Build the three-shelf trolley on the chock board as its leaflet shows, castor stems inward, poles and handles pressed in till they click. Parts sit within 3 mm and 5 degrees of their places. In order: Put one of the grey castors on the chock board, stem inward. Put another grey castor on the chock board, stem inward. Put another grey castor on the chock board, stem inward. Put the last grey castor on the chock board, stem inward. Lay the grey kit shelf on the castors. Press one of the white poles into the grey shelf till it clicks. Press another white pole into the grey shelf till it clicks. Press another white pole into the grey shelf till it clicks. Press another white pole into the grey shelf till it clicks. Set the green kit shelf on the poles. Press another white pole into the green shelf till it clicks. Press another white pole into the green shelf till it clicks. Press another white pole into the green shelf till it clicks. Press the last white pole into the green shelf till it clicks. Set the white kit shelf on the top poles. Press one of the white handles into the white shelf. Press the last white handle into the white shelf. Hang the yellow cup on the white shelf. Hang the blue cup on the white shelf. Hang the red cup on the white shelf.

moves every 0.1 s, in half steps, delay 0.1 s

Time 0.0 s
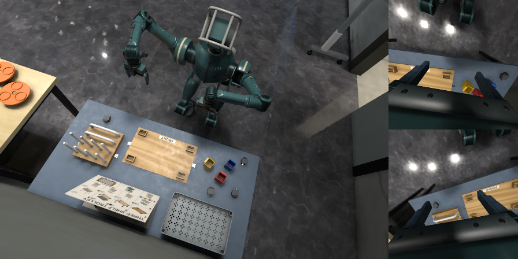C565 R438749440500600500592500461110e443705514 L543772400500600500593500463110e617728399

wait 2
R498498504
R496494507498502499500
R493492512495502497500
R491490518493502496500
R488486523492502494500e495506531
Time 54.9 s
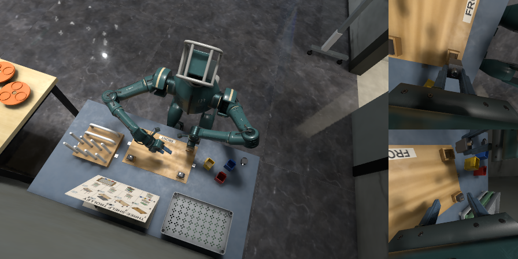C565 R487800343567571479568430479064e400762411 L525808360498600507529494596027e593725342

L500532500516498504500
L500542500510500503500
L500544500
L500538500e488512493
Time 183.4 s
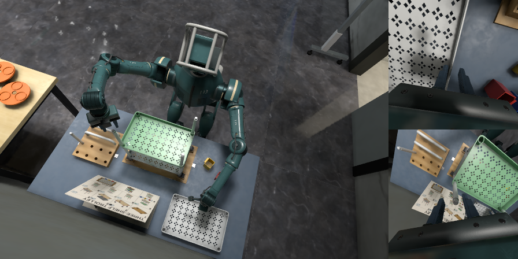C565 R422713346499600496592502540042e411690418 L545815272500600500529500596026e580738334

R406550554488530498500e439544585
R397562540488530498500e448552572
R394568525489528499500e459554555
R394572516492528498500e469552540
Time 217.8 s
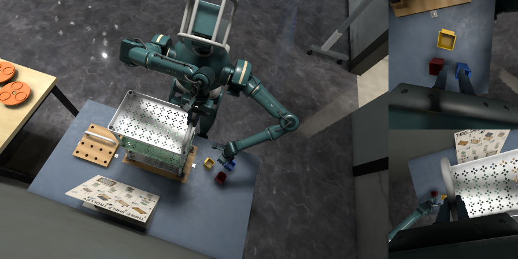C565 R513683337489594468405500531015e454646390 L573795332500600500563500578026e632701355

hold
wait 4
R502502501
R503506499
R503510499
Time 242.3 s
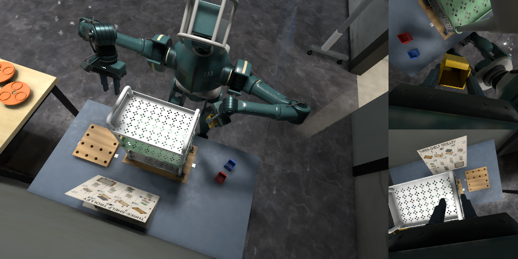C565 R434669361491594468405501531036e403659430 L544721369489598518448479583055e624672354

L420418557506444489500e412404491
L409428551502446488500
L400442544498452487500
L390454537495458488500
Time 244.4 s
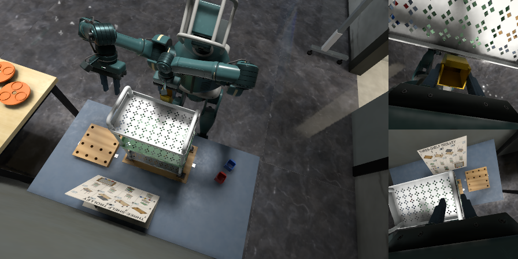C565 R434669362491594468405501531036e403659430 L486704385500600500404500529055e557638366

L495502488499500502500
L495502488496500503500
L496502491
L497502494
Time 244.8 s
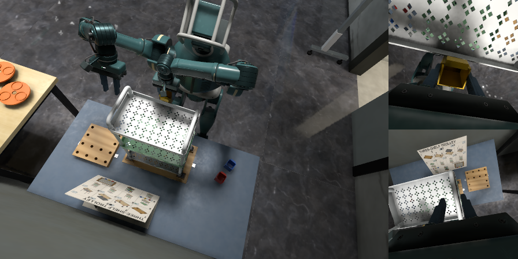C565 R434669361491594468405501531036e403659430 L485705383499600499404499529055e557638366

hold
hold
hold
L500502500
L500506500
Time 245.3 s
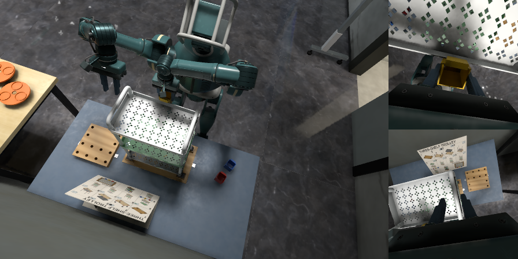C565 R434669362491594468405501531036e403659430 L485705382499600499404499529055e557639366

L500510500
L500512500
L501512498
L501510498
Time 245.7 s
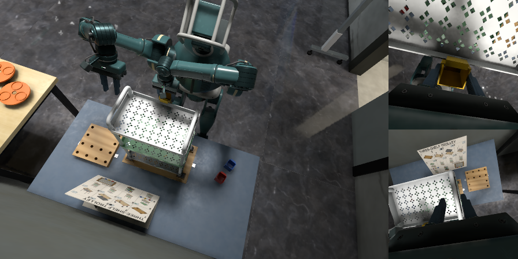C565 R434669362491594468405501531036e403659430 L485707382499600499404499529055e557639365

L500510500
L500510500
L500512500
L500512500
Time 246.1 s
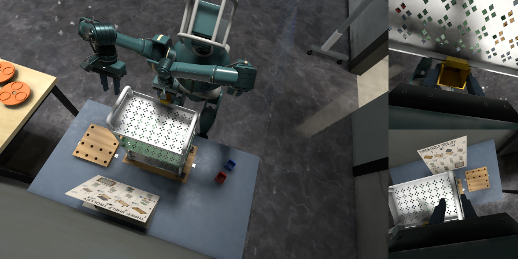C565 R434669362491594468405501531036e403659430 L485710382499600499404499529055e556640365

L500510500
L500510500
L500510500
L500500500
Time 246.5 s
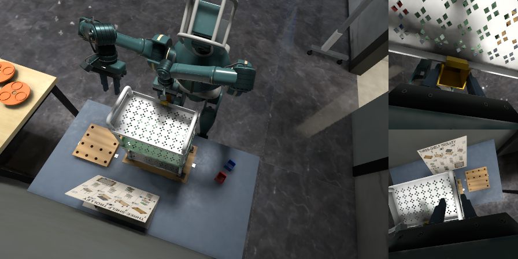C565 R434669362491594468405501531036e403659430 L485711382499600498404499529055e556640365

hold
hold
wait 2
L500500500
L500500500500500500530
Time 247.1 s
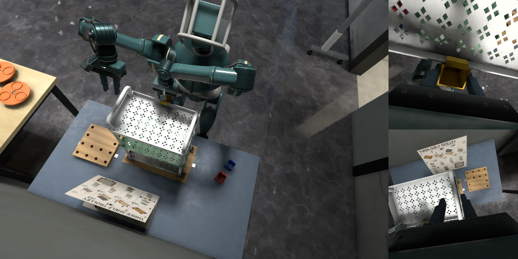C565 R434669362491594468405501531036e403659430 L485711382499600499404499529055e556640365

hold
hold
hold
hold
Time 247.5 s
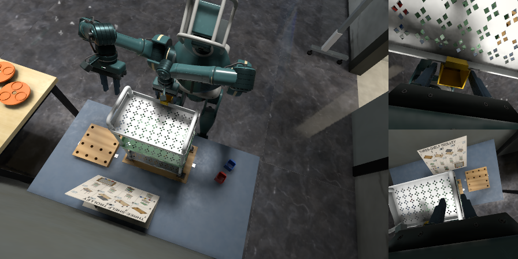C565 R434669362491594468405501531036e403659430 L485711382499600498404499529084e556640365

hold
L500496500
L500480500
L502462501
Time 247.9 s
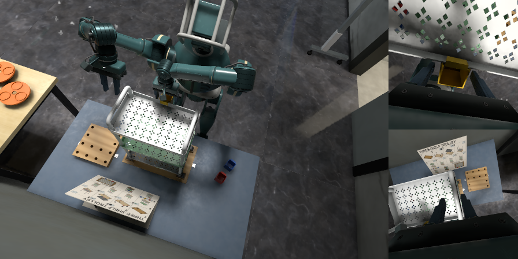C565 R434669361491594468405501531036e403659430 L485709382499600499404499529085e556640365

L504454500
L513454500502500501500
L540462501505500503500
L571474499506500506500
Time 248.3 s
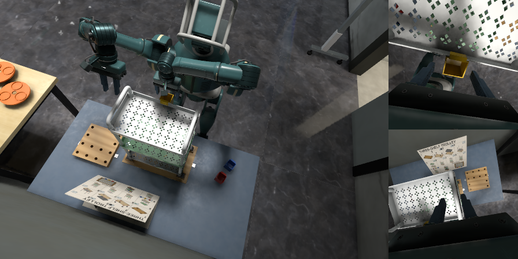C565 R434669362491594468405501531036e403659430 L489700382498600500404498529085e562637365

L599486496508498506500
L617496490509496505500
L623508482509494505500
L622520475509492505500e639538490
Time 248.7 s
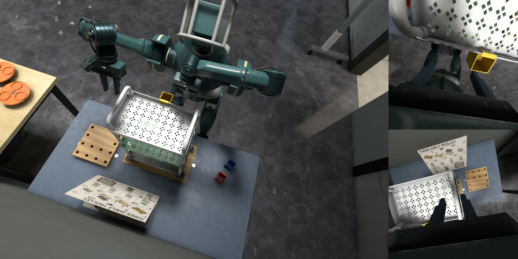C565 R434669362491594468405501530036e403659430 L512699381492600506404491526085e589640360

L618532465506490501500
L614542456505488498500
L605552447504484497500
L597562441502482496500
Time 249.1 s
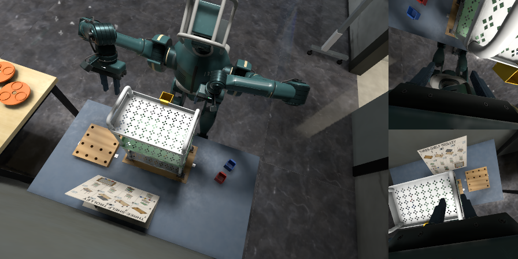C565 R434669362491594468405501531036e403659430 L537708372490599510402489516085e616653360

L590570437499480493500
L584578436498476490500e569566519
L579584438497474489500
L573590439494472490500
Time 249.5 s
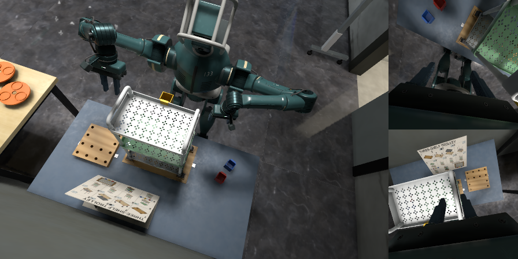C565 R434669362491594468405501531036e404659430 L555724359494599508400494500085e632669364

L569598444492470489500
L562604447490468488500
L557608453489466487500
L554612458487464486500e519562503
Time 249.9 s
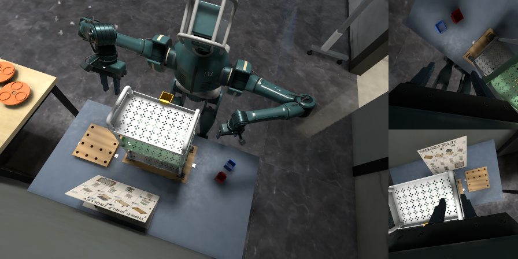C565 R434669362491594468405501531036e404659430 L569746348500600502403501477085e640682366

L551616464484464487500e517562502
L551618468483462489500e508552502
L546620473485462490500e502546496
L543622475484462492500e495546488
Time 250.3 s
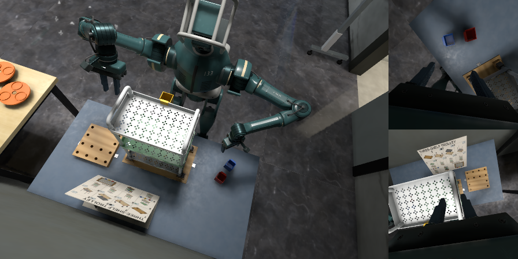C565 R434669362491594468405501531036e403659430 L580771341510599493413505450085e642694366

Re502500496 L540622476483464493500e491546486
L538620480485464494500e484546483
L535614485487466495500e480542478
L530600486488470498500e476534476
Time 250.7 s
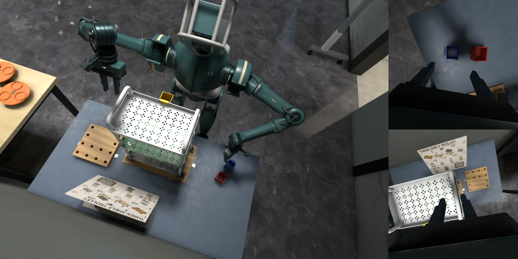C565 R434669361491594468405501531036e403659430 L588797337518598487430503429085e639703363

L521574491491478500500e484532487
L514546496494486499500e494530499
L507522499
L503506499498498499500
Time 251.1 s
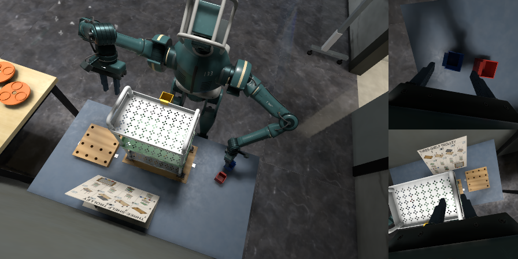C565 R434669362491594468405501531036e403659430 L592808336520597484439500421085e637709361

hold
hold
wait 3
L504512497
L506526497
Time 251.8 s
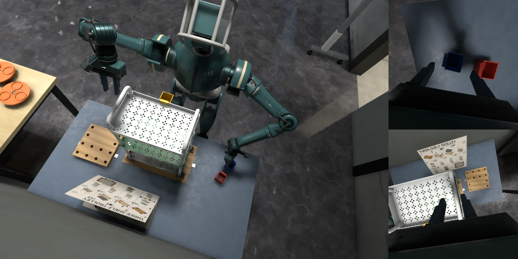C565 R434669362491594468405501531036e403659430 L592808335521597484439500421085e636709361

L507540495
L508546493
L510546494
L508540493
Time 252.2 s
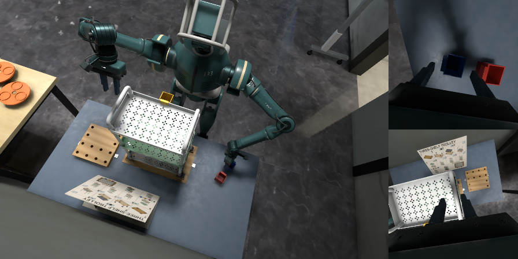C565 R434669361491594468405501531036e403659430 L594817334521596484439500421085e634713359

L506530494
L505522496
L503512499
hold
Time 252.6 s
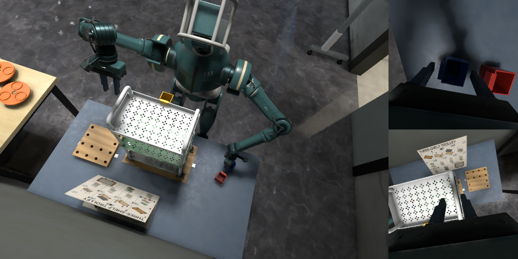C565 R434669361491594468405501531036e403659430 L595823333521596484439500421085e632716358

hold
L500500500502500501460
L500500500502500501460
L500500500500500500460
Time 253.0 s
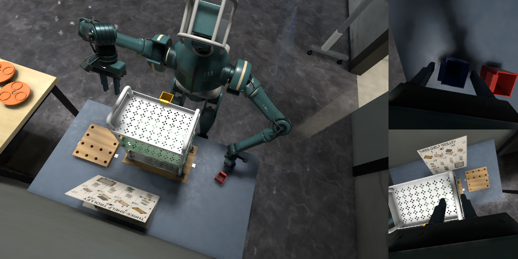C565 R434669361491594468405501531036e403659430 L595823333520597485439500421076e632716358

L500500500499500502460
L500500500500500500460
L500500500500500500460
L498500499500502500490
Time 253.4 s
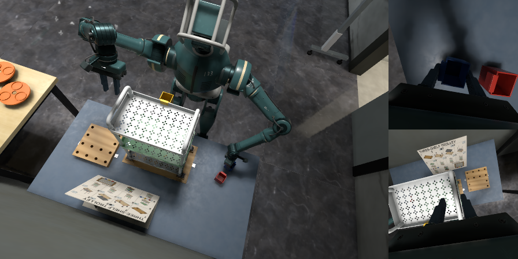C565 R434669362491594468405501531036e403659430 L595823333520597484439500421058e632716358

L500500500500500500490
L500500500500500500490
hold
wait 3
L500482500e504486500
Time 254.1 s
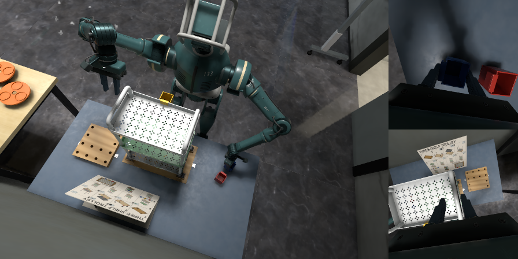C565 R434669362491594468405501531036e403659430 L595823333520597484439500421058e632716358

L500462500e513474505
L500440500
L498422504503504499500
L494400508505510498500
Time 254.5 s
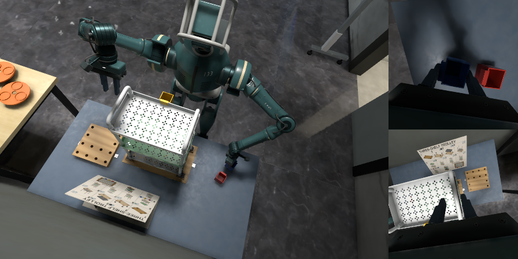C565 R434669361491594468405501531036e403659430 L595811333520597484438500422058e637709362

L486384513510516498500
L480380521514522499500
L472382526518528500500
L464384533520534501500
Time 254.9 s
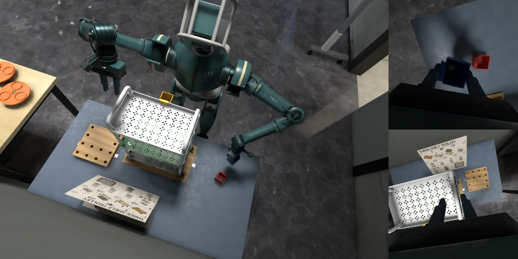C565 R434669362491594468405501531036e403659430 L590786338517598491426507433058e643702369

L460386537521540502500e504470502
L454388539523544503500
L449392541524546506500
L444396545524548506500
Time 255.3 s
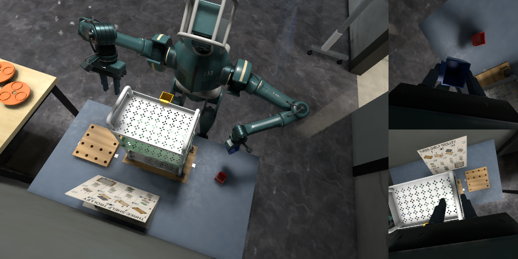C565 R434669362491594468405501531036e403659430 L580762346513599502409512461058e643696369

L439398547523548508500
L434398547521550511500e467460460
L432400547520550513500e459454458
L427404547519550515500e451450456
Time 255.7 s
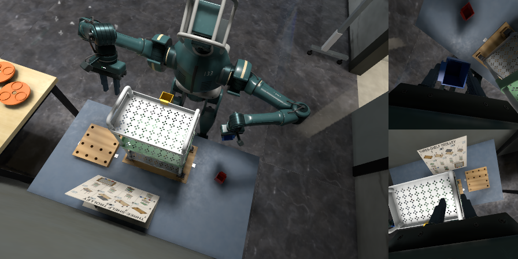C565 R434669361491594468405501531036e403659430 L567740356508599512400508498058e636688360

L423406547517550516500
L421408546514550516500
L418412547513550518500
L414414547512550520500
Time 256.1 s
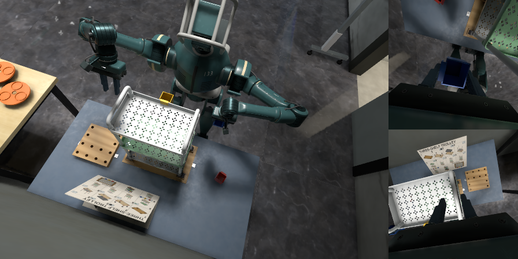C565 R434669362491594468405501531036e403659430 L550720366502598520406495535058e623677351

L409416547509550521500e416450467
L406420545507550522500e410450473
L404424544504550522500
L402428543501550523500
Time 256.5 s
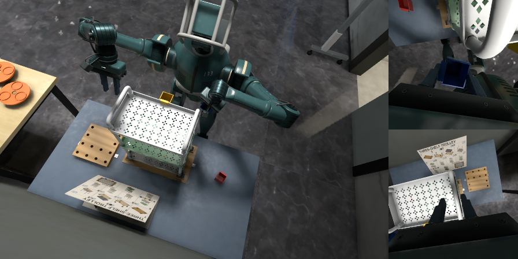C565 R434669362491594468405501531036e403659430 L530702375496597525428480566058e603667345

L398432543499550522500
L394440541497550523500
L389448538494550524500
L385458534491550525500
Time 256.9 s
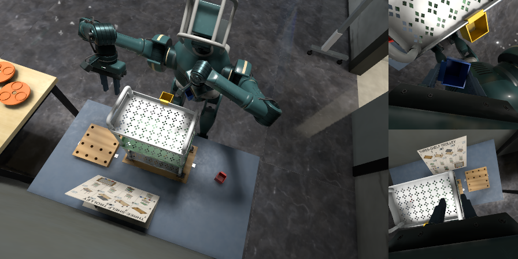C565 R434669362491594468405501531036e403659430 L508689384490596525462473588058e579660344

L381468532487552525500
L377484527482550525500e393484531
L375498522479550523500e399488537
L379518515475546521500
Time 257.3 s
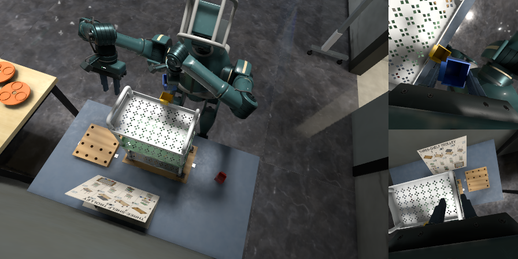C565 R434669362491594468405501531036e403659430 L482685390482597518502482598058e555656350

L386538510476542519500
L411554505481532515500
L441562500486520509500
L472556497491510504500
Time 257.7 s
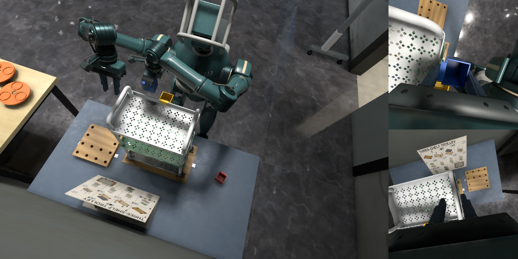C565 R434669362491594468405501531036e403659430 L462695392477597509528498596058e540660355

L492544498496502503500
L499524497
L501508498
hold
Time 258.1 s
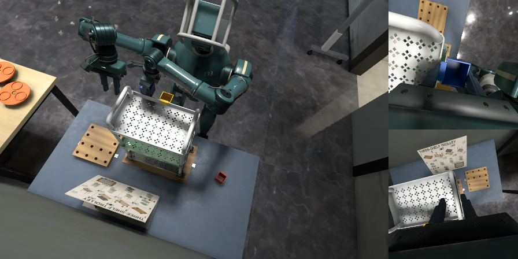C565 R434669361491594468405501531036e403659430 L461701392475597508529499596058e540662354

hold
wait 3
L500502496
L498504490498500499500
L498508487
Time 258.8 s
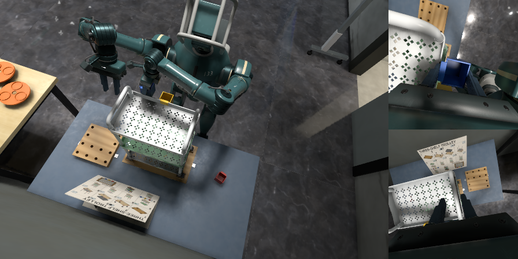C565 R434669362491594468405501531036e403659430 L461701391476597507529500596058e540663354

L499508486498500499500
L499506486498500499500
L498504490499500497500
hold
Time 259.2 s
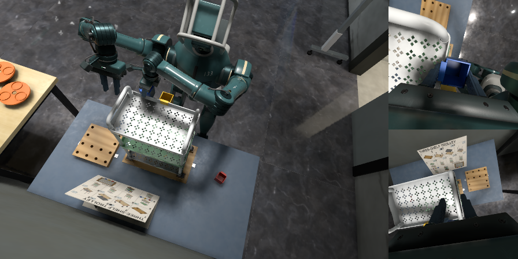C565 R434669362491594468405501531036e403659430 L461703388477597507529500596058e540663354

L499502497
hold
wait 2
L499504497497500501500
L499510497
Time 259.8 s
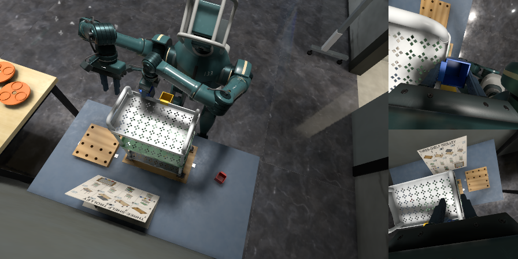C565 R434669362491594468405501531036e403659430 L461703388477597507529500596058e540664354

L500512500
L500512500
L499510497
L499510497
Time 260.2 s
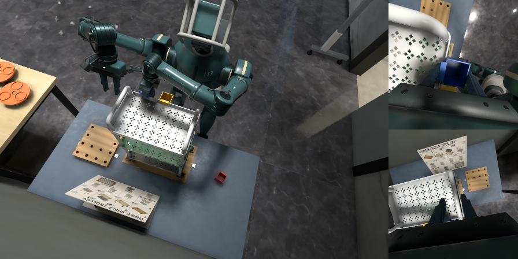C565 R434669362491594468405501531036e403659430 L461705388477597506528501596058e540665353

L501510498
L500512500
L498512499
L498510499
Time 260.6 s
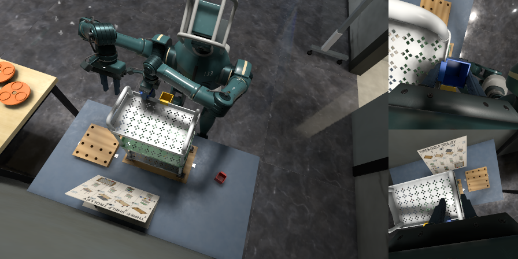C565 R434669362491594468405501531036e403659430 L461708388477597506528501596058e540666353

L500510500
L501512498
L501512498
L500500500500500500500
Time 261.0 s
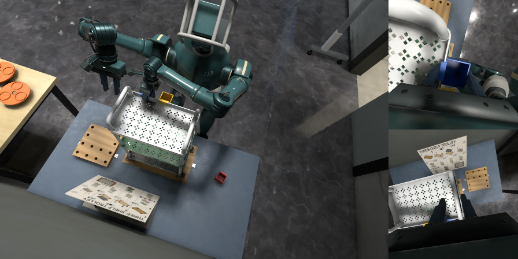C565 R434669362491594468405501531036e403659430 L461710388476597506528501596058e540666352

hold
hold
hold
hold
hold
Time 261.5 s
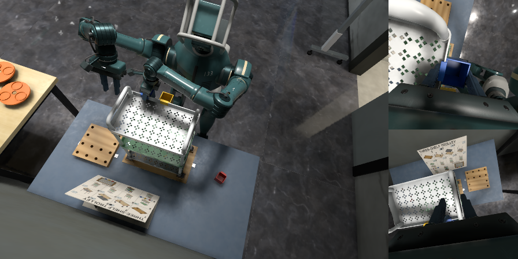C565 R434669362491594468405501531036e403659430 L461709388477597506528501596058e540666352

L501500498500500500527
hold
L500500500501500498500
hold
hold
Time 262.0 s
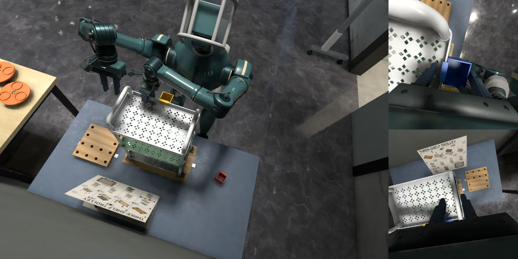C565 R434669361491594468405501531036e403659430 L461709388477597506528501596083e540666352

hold
hold
L503488499
L506472497
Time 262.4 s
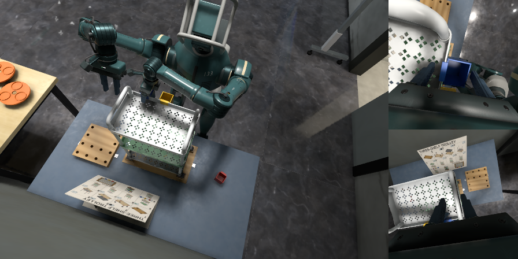C565 R434669361491594468405501531036e403659430 L461709388477597506528500596085e540666352

L515448492
L525426491499502502500
L546418481496504503500
L571420470495506502500
